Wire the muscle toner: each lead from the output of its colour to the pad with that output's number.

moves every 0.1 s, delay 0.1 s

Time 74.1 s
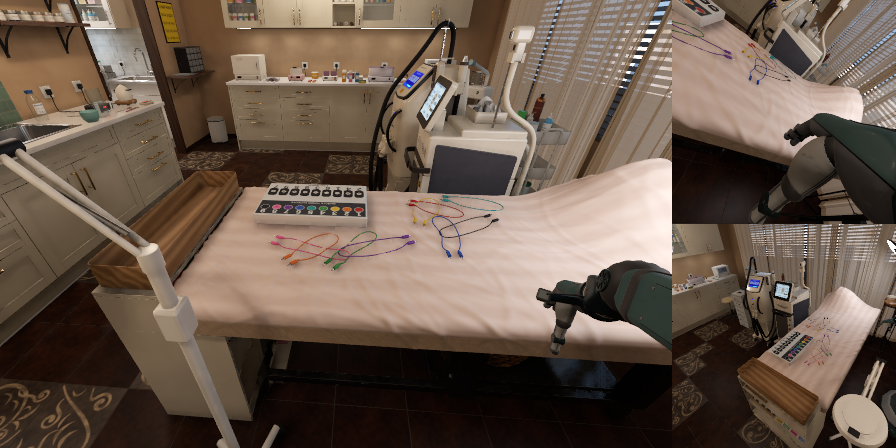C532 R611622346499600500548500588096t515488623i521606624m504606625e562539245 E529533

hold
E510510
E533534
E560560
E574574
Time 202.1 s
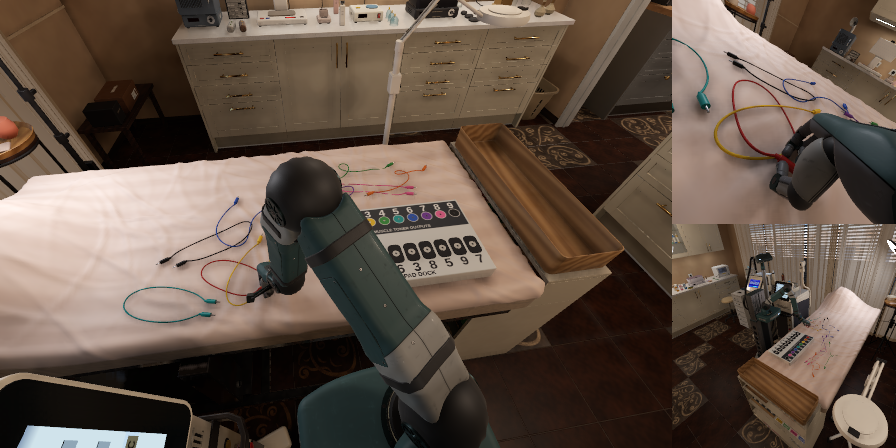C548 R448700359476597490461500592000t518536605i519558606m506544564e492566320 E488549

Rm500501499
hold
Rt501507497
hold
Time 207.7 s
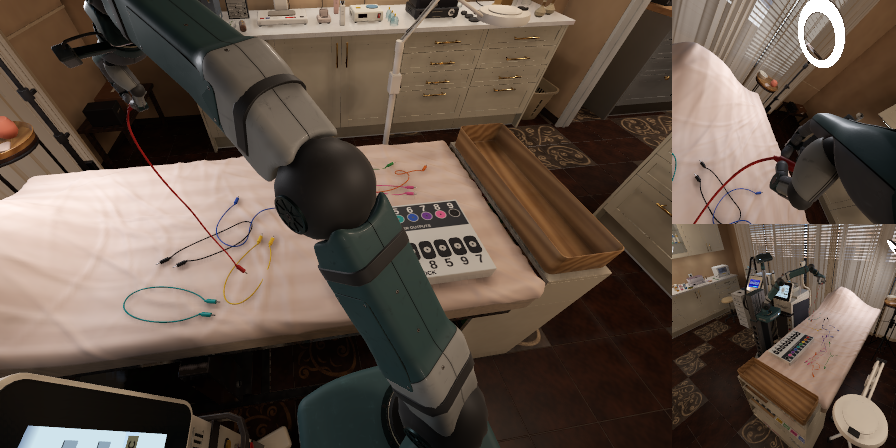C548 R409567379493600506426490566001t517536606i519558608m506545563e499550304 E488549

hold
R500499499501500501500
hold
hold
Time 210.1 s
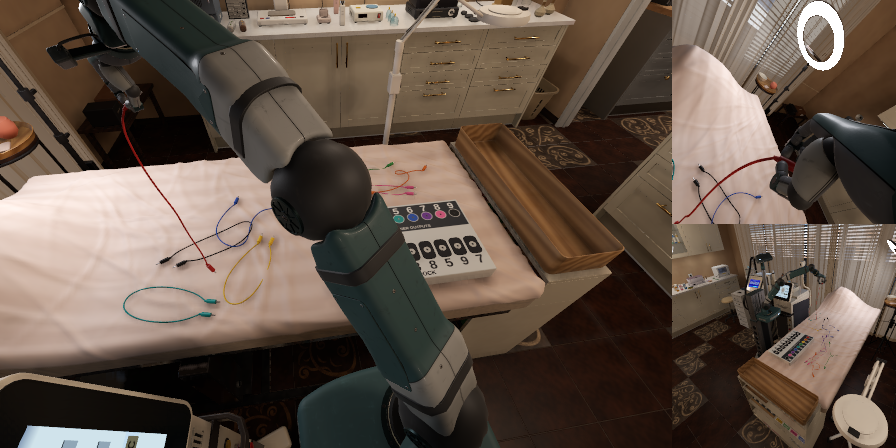C548 R408567379492599507426489566001t517536606i519558608m506545563e499550304 E488549

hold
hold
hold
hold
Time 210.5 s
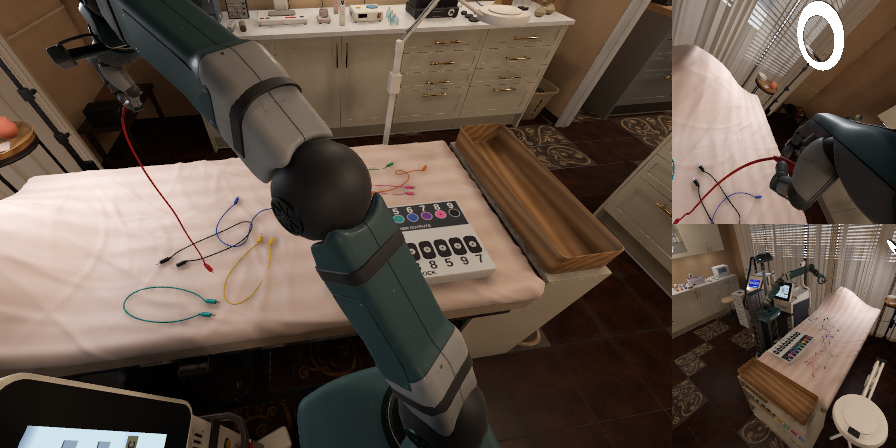C548 R408567379492599507426489566001t517536606i519558608m506545563e499550304 E488549

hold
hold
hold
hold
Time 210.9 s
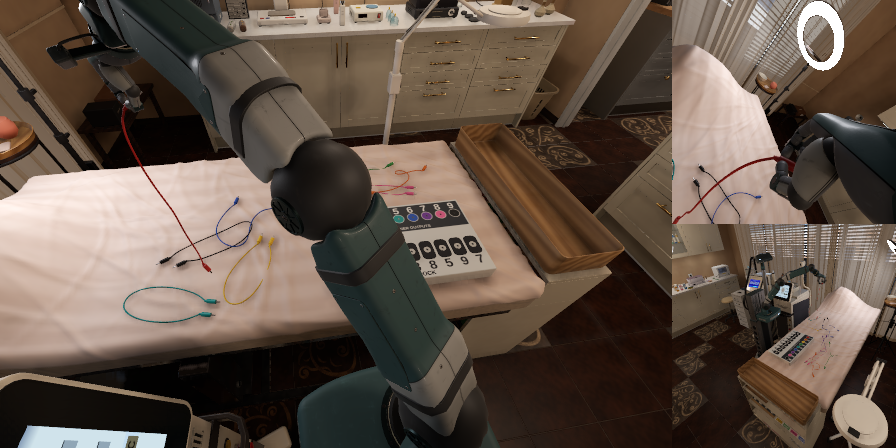C548 R408567379492599507426489566001t517536606i519558608m506545563e499550304 E488549

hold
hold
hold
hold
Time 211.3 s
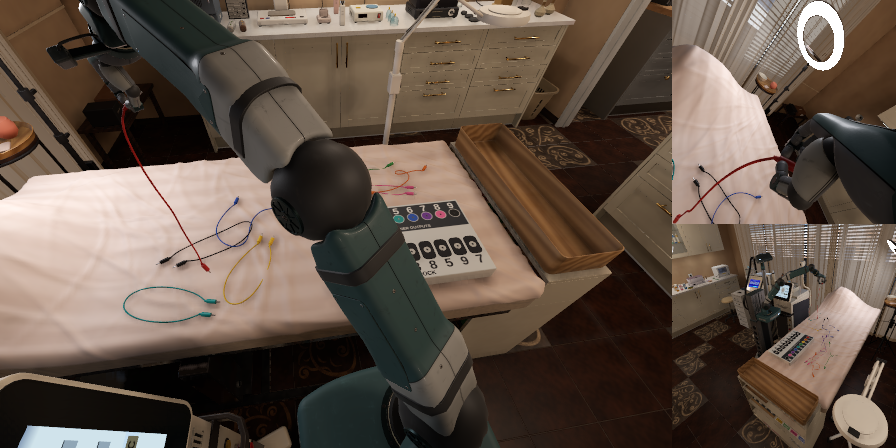C548 R408567379492599507426489566001t517536606i519558608m506545563e499550304 E488549

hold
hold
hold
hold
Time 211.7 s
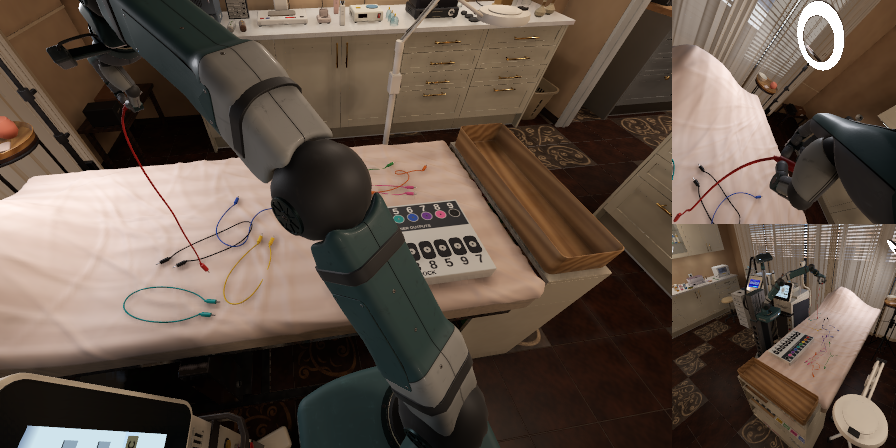C548 R408567379492599507426489566001t517536606i519558608m506545563e499550304 E488549

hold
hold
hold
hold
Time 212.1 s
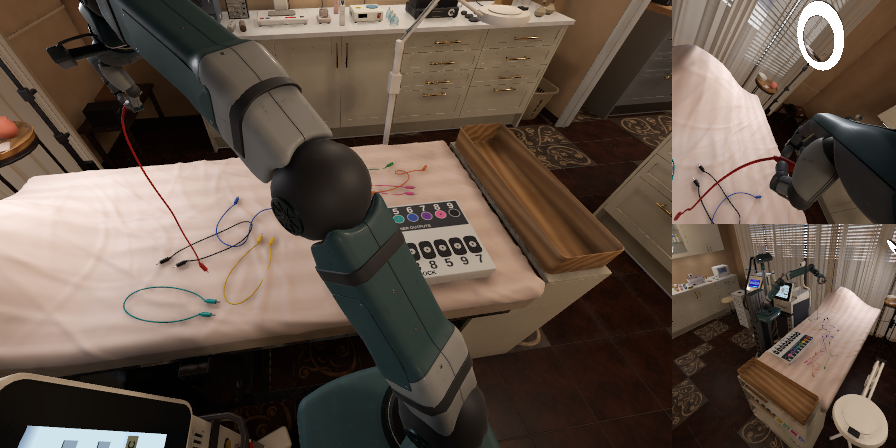C548 R408567379492599507426489566001t517536606i519558608m506545563e499550304 E488549

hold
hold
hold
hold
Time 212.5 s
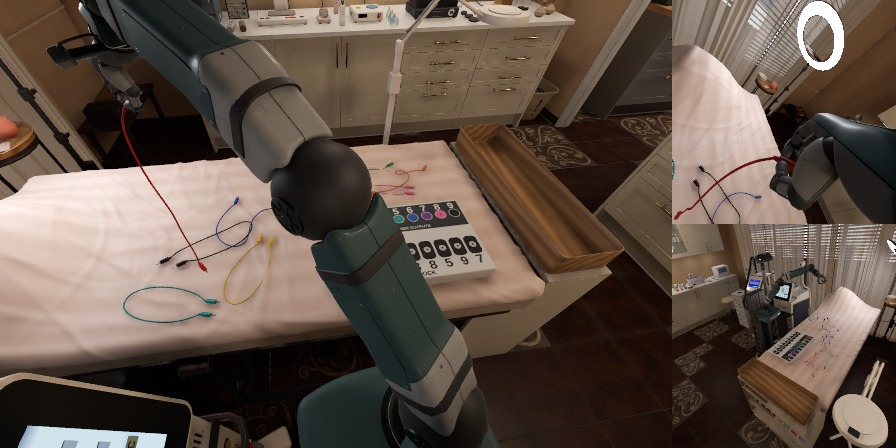C548 R408567379492599507426489566001t517536606i519558608m506545563e499550304 E488549

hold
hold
R501500501499500499500
R505503502498500497500
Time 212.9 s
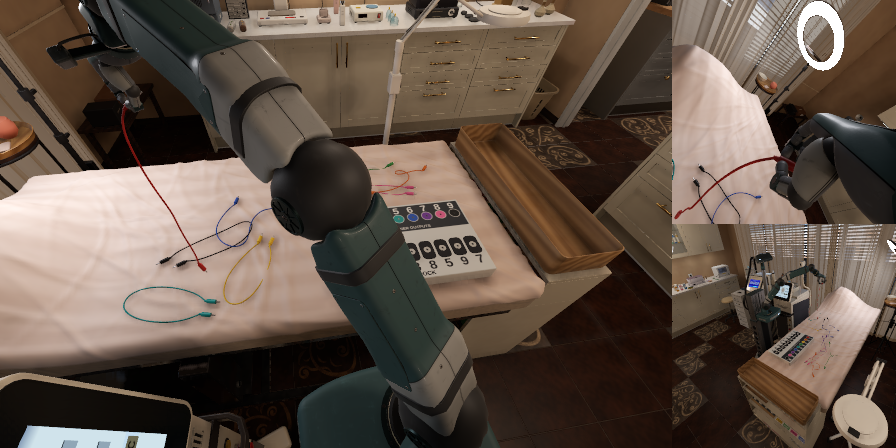C548 R409567379492599507426489566001t517536606i519558608m506545563e499550304 E488549

R510506504497501496500
R520511507496503496500
R530517510496505496500
R538522512497506497500
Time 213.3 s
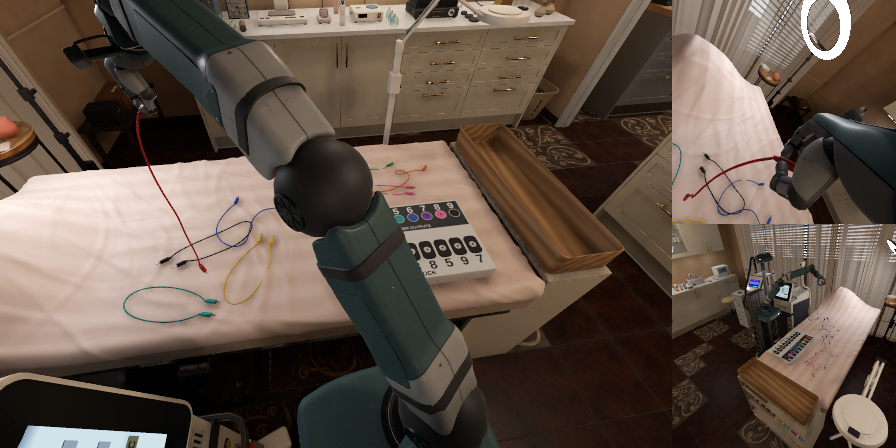C548 R415571381498600502427497569001t517536606i519558608m506545563e500550305 E488549

R542526513498507498500t502504499
R543529513499507499500
R542531513500507500500t502505498i501495497
R539534511500506500500t501506497i501494497
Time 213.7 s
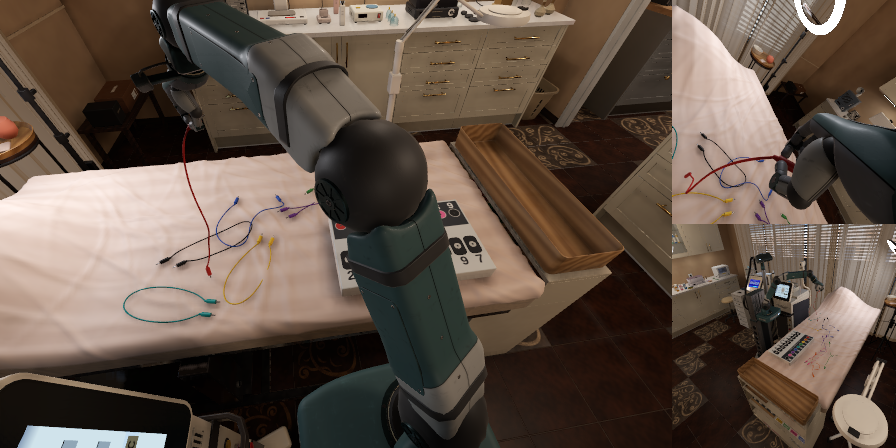C548 R432583386500600500435500576001t518536606i519558608m506545563e510543301 E488549

R536538510500506499500t501507496i501493496
R532542509500505500500t501506497i501494497
R528544508500505500500i501495498
R525546507500504500500t500504498i500496498
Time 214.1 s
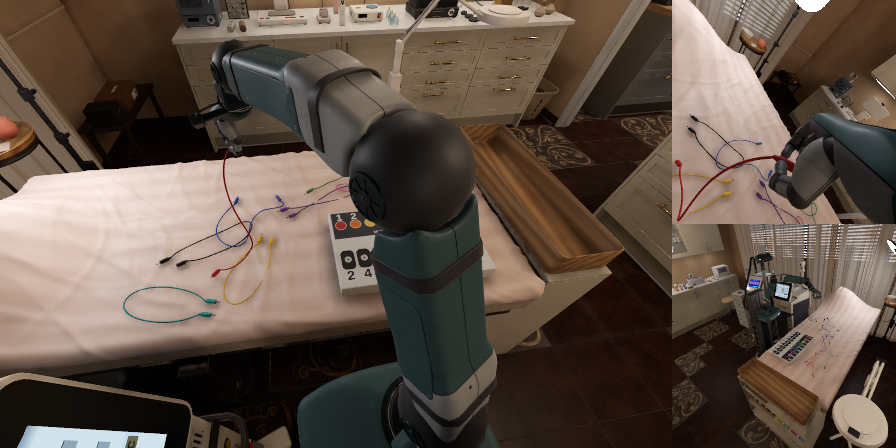C548 R447600390500600500442500581001t519536606i519558608m506545563e518539297 E488549

R523547506500504500500t500505498i500495498
R522548506500504500500t500504498i500496498
R521549505500503500500
R522548505500504500500
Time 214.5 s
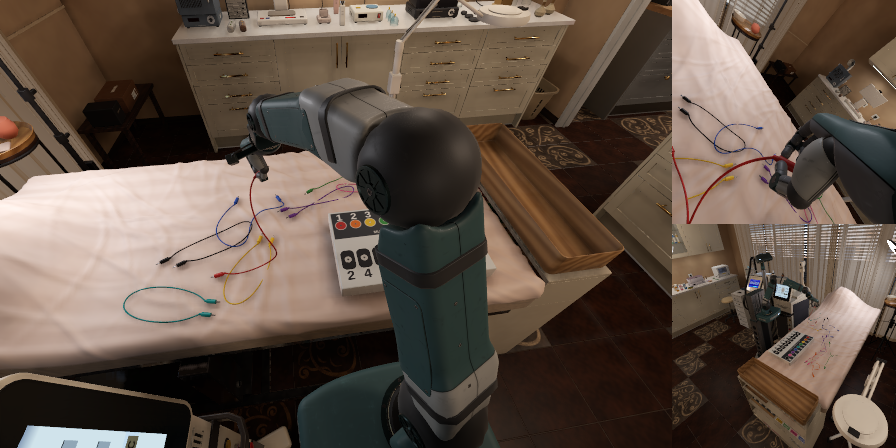C548 R456621392500600500447500585001t518536606i518558608m506545563e519539299 E488549

R523548505500504500500
R525546506500504500500
R526546506500505500500
R527546506500505500500
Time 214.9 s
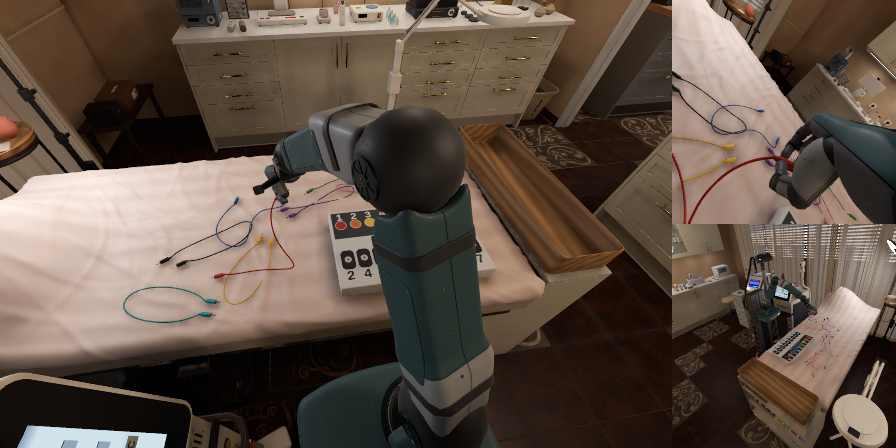C548 R466642394500600500452500588001t518536606i518558608m506545563e519542304 E488549

R527546506500505500500
R527545507500505500500
R527545507500505500500
R525547505500505500500
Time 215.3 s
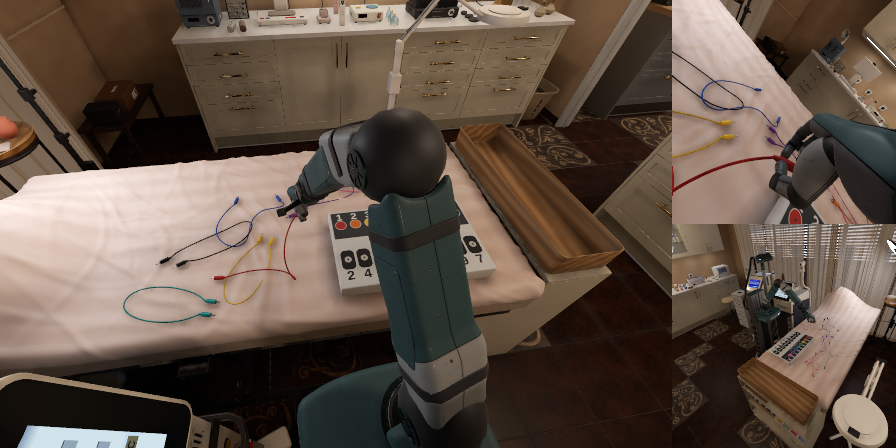C548 R477662397500600500459500591001t518536606i518558608m506545563e518547313 E488549

R523548505500504500500
R518549504500503500500i501496498
R513548503501502500500
R507542501
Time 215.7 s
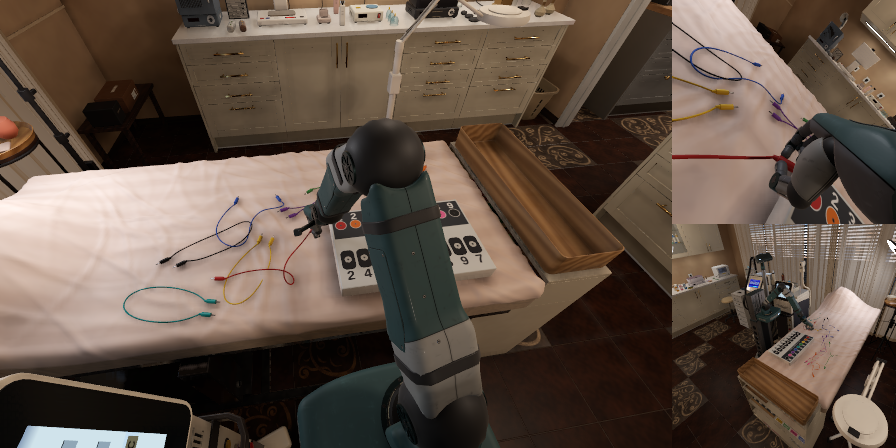C548 R486685399500600500465500594001t518536606i518558608m506545563e516559328 E488549

R503536500
R501527500500500500500
R501520500
R500510500
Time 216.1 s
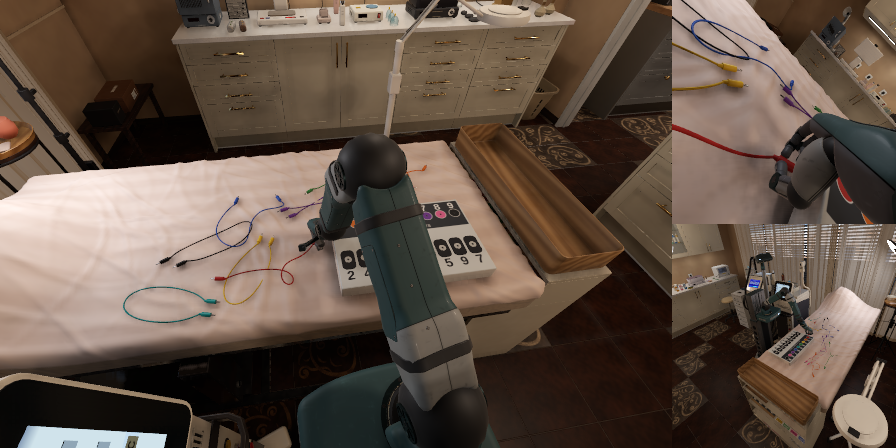C548 R487697399500600500465500594001t518536606i519558608m506545563e515566333 E488549

R500503500
hold
hold
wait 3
Rt500503498i500497498
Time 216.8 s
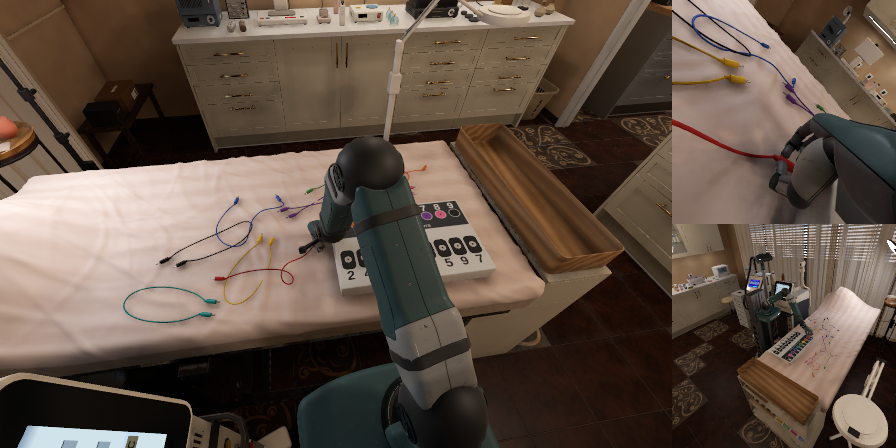C548 R487699399500600500465500594001t518536606i519558608m506545563e514568335 E488549

Rt500501499i500499499
Rt500499500i500501500
Rt500497501i500503500
Rt500495501i500505500
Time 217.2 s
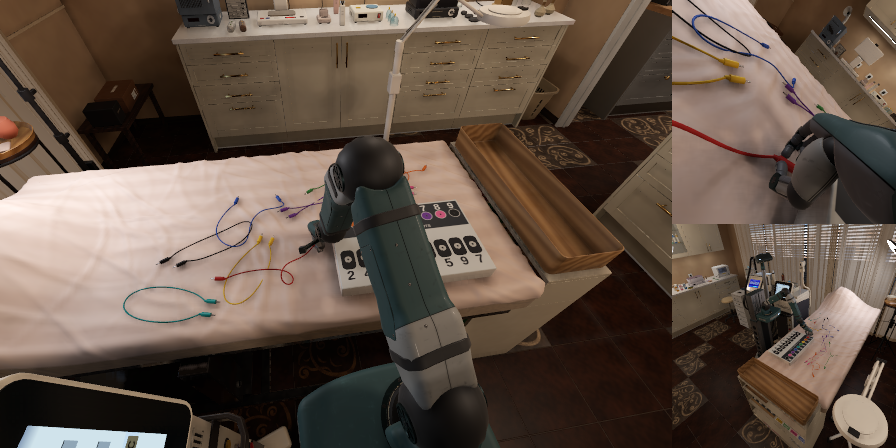C548 R487699399500600500465500594001t518535606i518559608m506545563e514568335 E488549

Rt499486500i499514500m500499504
Rt497480505i497520504m500499506
Rt497483504m500500506
Rm500500506
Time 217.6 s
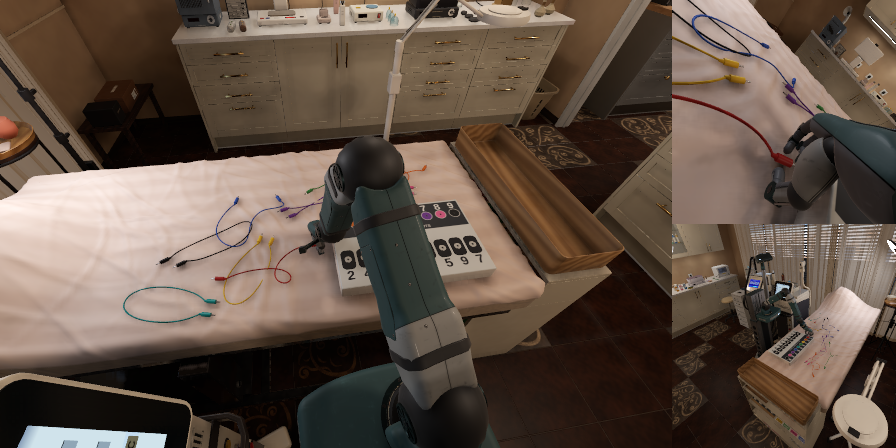C548 R487699399500600500465500594020t517523608i517572609m506544566e514568335 E488549

Rm500500506
hold
Rt500499500
hold
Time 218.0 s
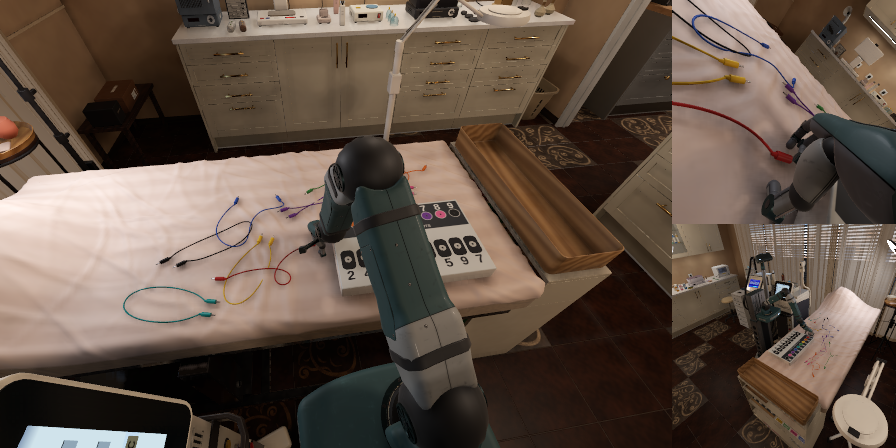C548 R487699399500600500465500594034t515513611i515581612m506544573e514568335 E488549

R500499500
R500498500
R500497500
R500495500
R500489500
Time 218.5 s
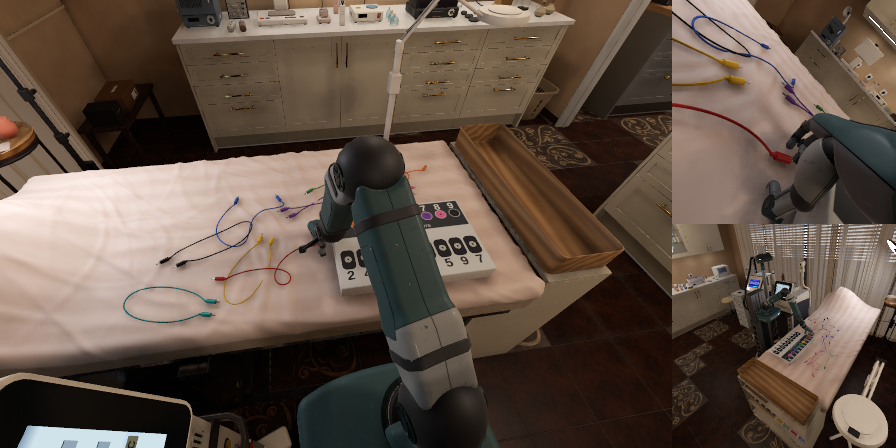C548 R487698399500600500465500594035t515512611i515581612m506544574e514568334 E488549

R500484500
R501480500499502501500
R500477500499504502500
R491476495498505505500
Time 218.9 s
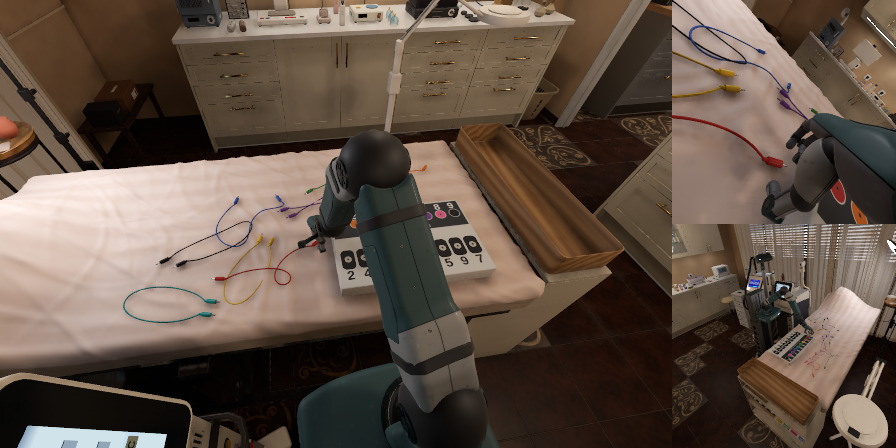C548 R487692399500600500466500594035t515512611i515581612m506544574e516563331 E488549

R478477488498506508500
R467485482497505509500
R460494479497504509500
R456499477497503510500
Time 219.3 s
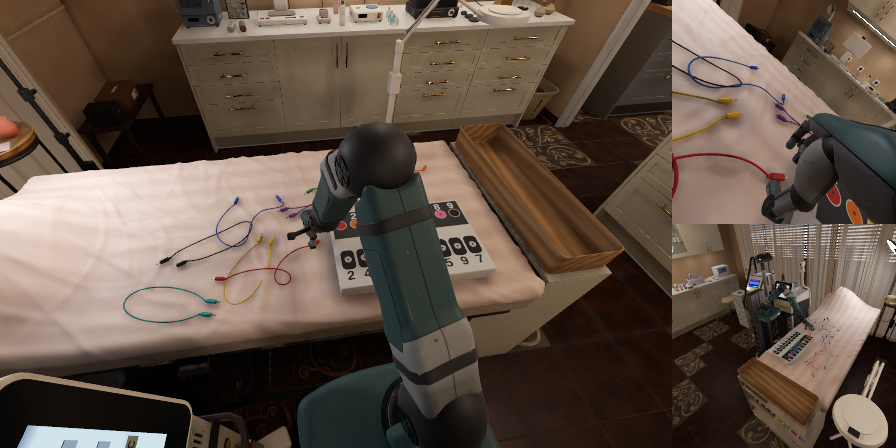C548 R478683395490599497474500596035t515512611i515581612m506544574e514557325 E488549

R454500476498502510500
R454500476498502510500
R455500477498502510500
R455500476498501510500
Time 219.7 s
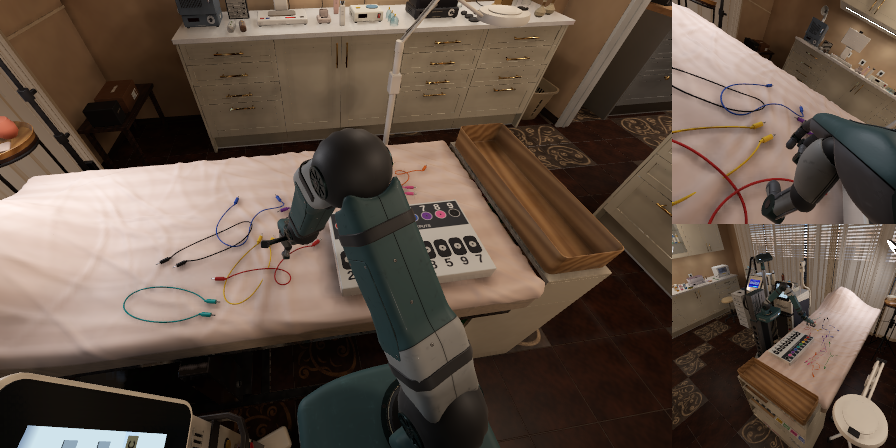C548 R459682385475597494477500597035t515512611i515581612m506544574e506557321 E488549

R455501476498500510500
R455501476498500510500
R455500476498500510500
R455501475498500510500
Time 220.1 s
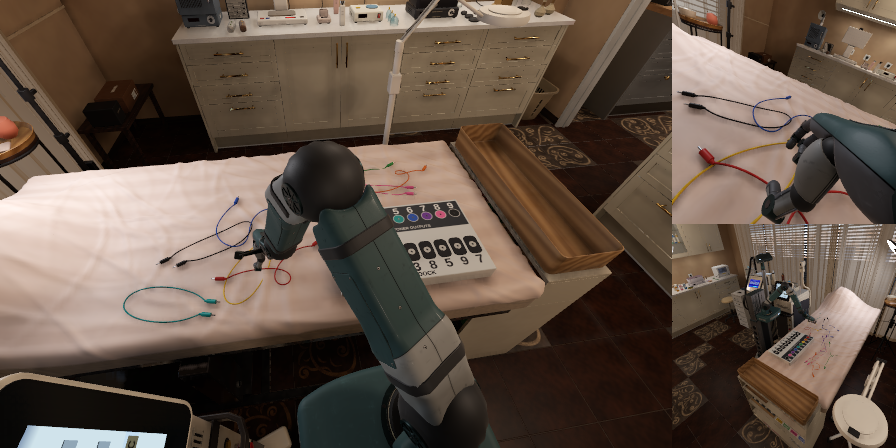C548 R439683375461592492479500598035t515512611i515581612m506544574e498560317 E488549

R456504476498499510500
R463511480498500509500
R472520485498500507500
R482522490499500505500
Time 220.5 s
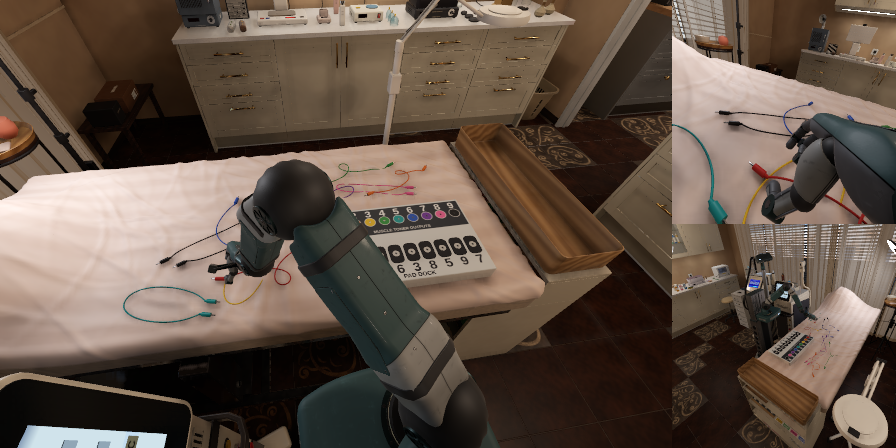C548 R421685365449585489478500598035t515512611i515581612m506544574e489565315 E488549

R490519493499501504500
R496512497
hold
hold
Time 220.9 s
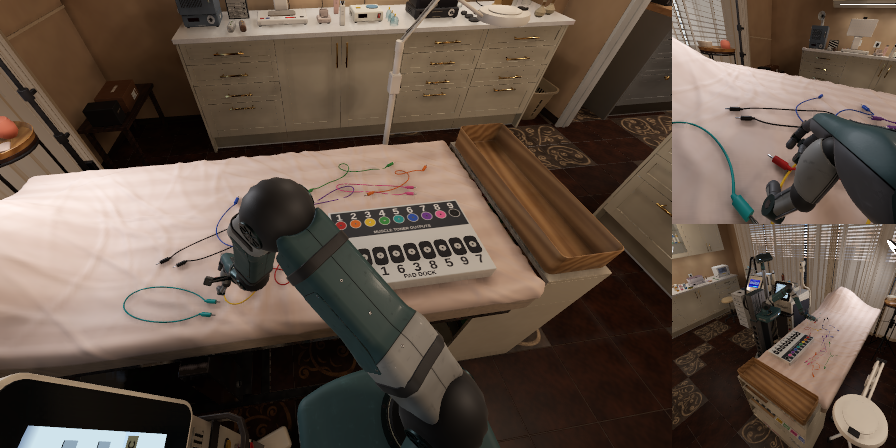C548 R415692362444582488479500598035t515512611i515581612m506544574e483572316 E488549

hold
Rt501508496i501491496
Rt502512496i502489496
Ri501490497
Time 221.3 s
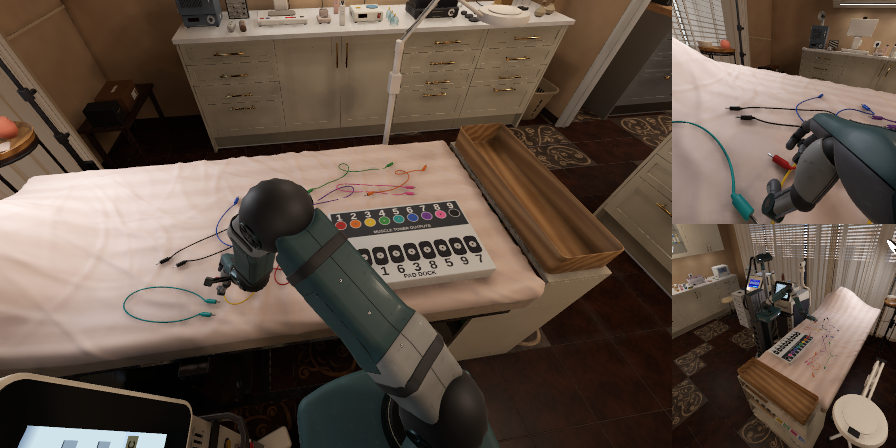C548 R415692362444582488479500598029t516516609i516576610m506544574e483572316 E488549

Rt500503499i500498499
Rt500504498i501491497m500500499
Rt500500499i500498499m500500501
Ri500499500
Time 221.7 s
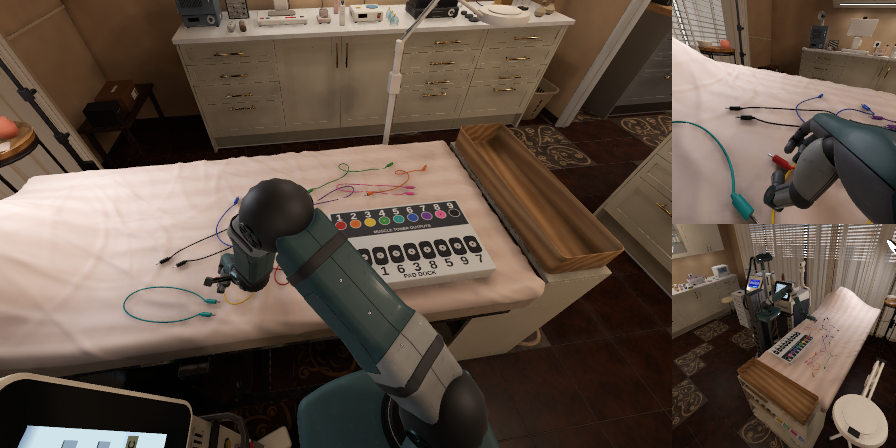C548 R415692362444582488479500598016t517524606i517567607m506544573e483572316 E488549

Rt500503499i500498500m500499500
Rt500501500i500501501m500499500
Rm499500500
R499502502m500500501
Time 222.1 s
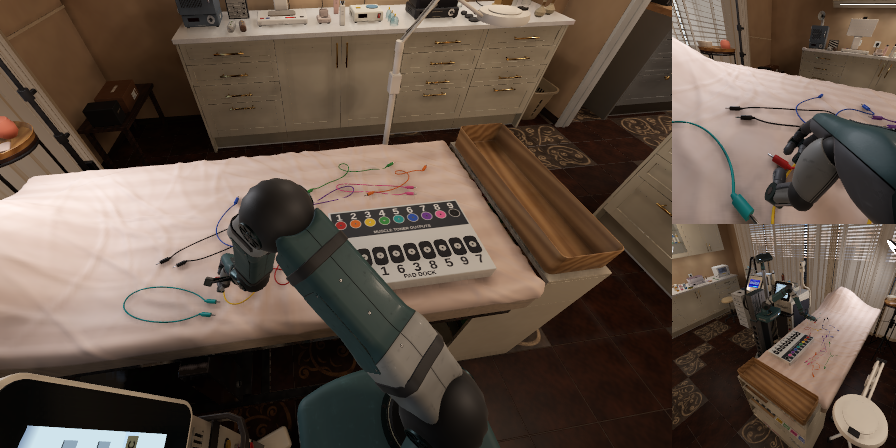C548 R415692362444582488479500598014t517526606i517566607m506543574e483572316 E488549

R496507506
R495512510
R496514509
R497513506
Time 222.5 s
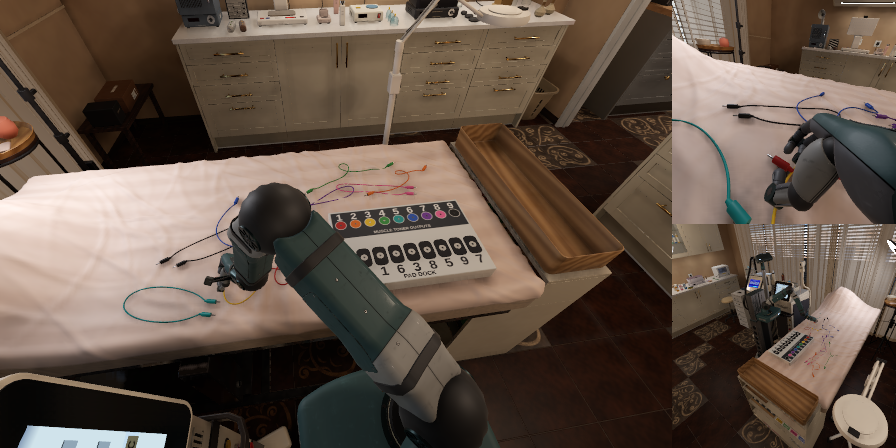C548 R414696365444582488479500598015t517525606i517568608m506543575e482575317 E488549

R499511503
R500508502
hold
R501501500
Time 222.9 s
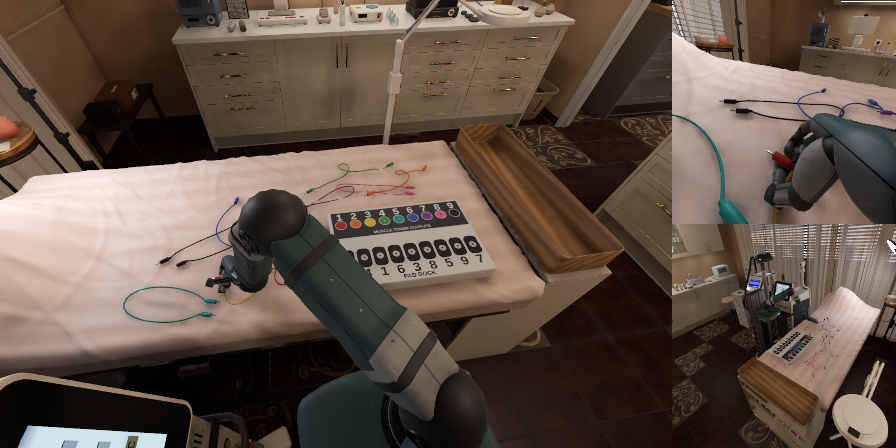C548 R413700366444582488479500598015t517525606i517568608m506543575e480580319 E488549

hold
R501501500500500500500
Ri500501500
Rt500500501
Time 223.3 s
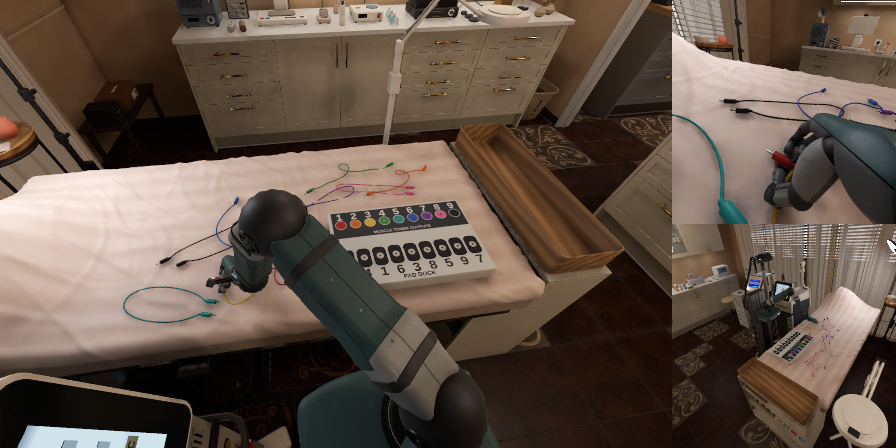C548 R413700366444582488479500598015t517525606i517568608m506543575e480580319 E488549

R500500500
hold
hold
hold
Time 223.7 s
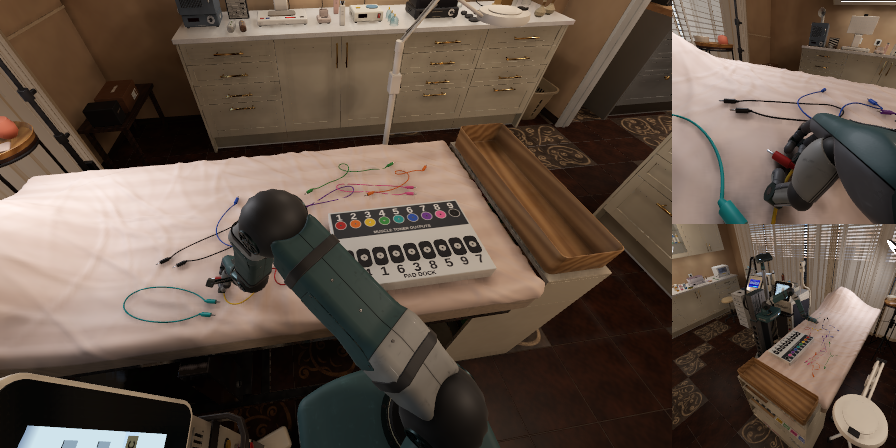C548 R413700366444582488479500598016t517525607i517569608m506543575e480580319 E488549

R500501501t500505500i500495500
R500502501
Ri500495500
Ri501495500
Ri501495500
